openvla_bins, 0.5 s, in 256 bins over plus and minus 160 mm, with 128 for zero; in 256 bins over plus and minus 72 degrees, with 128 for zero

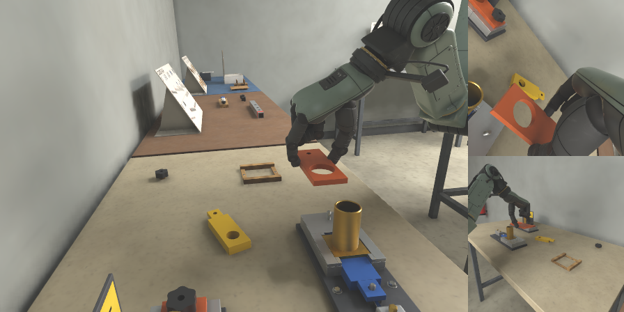R 146 2 553, 1 81 59, -100 6 -7, 32, tips 20 21 149, 20 89 150, 8 54 76, -13 51 67. Camera 351, -6 -93 -35

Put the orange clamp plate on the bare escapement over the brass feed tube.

145 154 84 128 128 128 36 128 128 128 128 128 128 128 128 128 128 128 128
